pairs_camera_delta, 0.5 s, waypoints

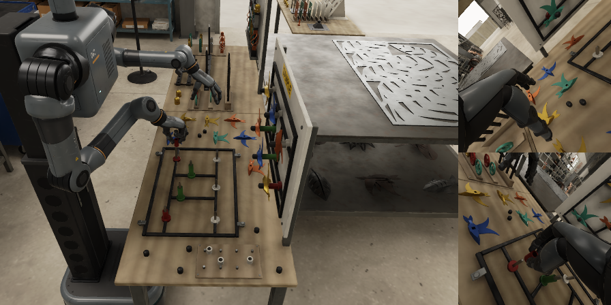R -214 -52 1354, 1 77 64, 87 -32 38, 11, tips 17 32 123, 25 60 125, 6 59 124, -14 43 57. L -109 -246 1544, -5 79 62, -99 -14 9, 96, tips 17 13 122, 29 -106 123, 6 -107 125, -18 -107 121. Base. Camera 913, 4 -79 -62

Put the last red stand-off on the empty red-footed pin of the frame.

R: position x=-2 y=-1 z=+4 rotation rx=+0.3 ry=-0.1 rz=+0.1 grip=-11 thumb thumb_x=+1 thumb_y=+10 thumb_z=-3 index index_x=+0 index_y=-6 index_z=-2 middle middle_x=+0 middle_y=-3 middle_z=-2 ring ring_x=+0 ring_y=-1 ring_z=+1 | L: position x=+0 y=+0 z=-1 rotation rx=+0.0 ry=+0.0 rz=+0.0 thumb thumb_x=+0 thumb_y=+0 thumb_z=+0 ring ring_x=+0 ring_y=+0 ring_z=+0 | base forward=+0 left=+0 turn_left=+0.0
